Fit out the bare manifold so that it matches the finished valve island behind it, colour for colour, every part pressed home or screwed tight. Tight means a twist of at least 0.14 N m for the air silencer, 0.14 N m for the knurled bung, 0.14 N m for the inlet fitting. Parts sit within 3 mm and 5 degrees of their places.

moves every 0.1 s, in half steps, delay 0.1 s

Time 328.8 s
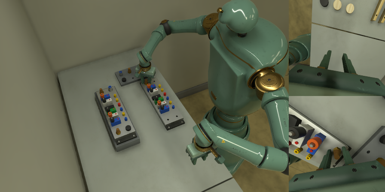C549 R487772512499600499401499513033e521715577 L546738366501600498406501467036e612695344

R502498500500400502500
R500498500500400502500
R500500502500400500500
R500500500500400500500
R500500500500400500500
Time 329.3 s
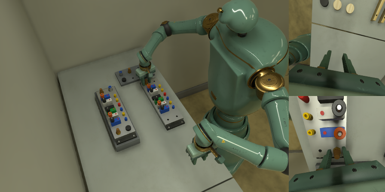C549 R488772512500600498422499437033e522717577 L546738366501600498406501467036e612695344

R500500500500400500500
R502498500500400500500
R502498500500400502500
R502500500500400502500e506516496
R502500500500400500500
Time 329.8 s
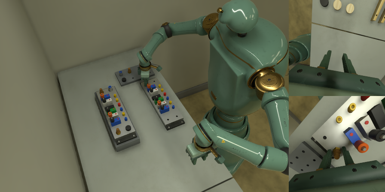C549 R488772513500600499502499400033e522719577 L546738366501600498406501467036e612695344

R500500502500402500500
R500500500500408500500
R500500500500418500500
R500498500500436500500
R500498500500454502500
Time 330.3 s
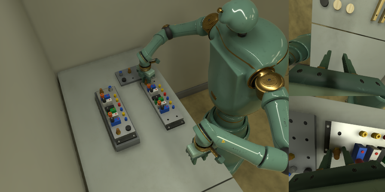C549 R488772513502600500575499433033e523722576 L546738366501600498406501467036e612695344

R502500500500474502500
hold
hold
R500498500
R500498500500500500496
hold
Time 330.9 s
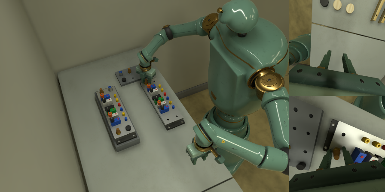C549 R488772513501600500584499446033e524723576 L546738366501600498406501467036e612695344

R500496500500500500496
hold
R500498500500500500496
hold
hold
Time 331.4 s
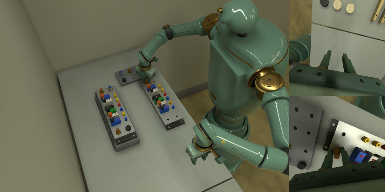C549 R488772513501600500584499446024e524722576 L546738366501600498406501467036e612695344

hold
R502500500500500500496
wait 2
R502500500500516500500
R502500500500532500500
R502500502500550500500
R502500502500564500500
R502500502500578500500
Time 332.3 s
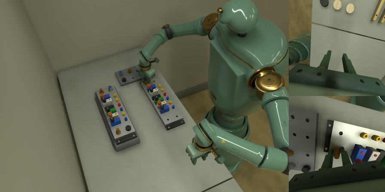C549 R488772513501600499567499426024e523721576 L546738366501600498406501467036e612695344

R502500500500586500500e498496500
R502500502500590500500
R502500502498590500500
R502500502500590500500
R502500502500590498500
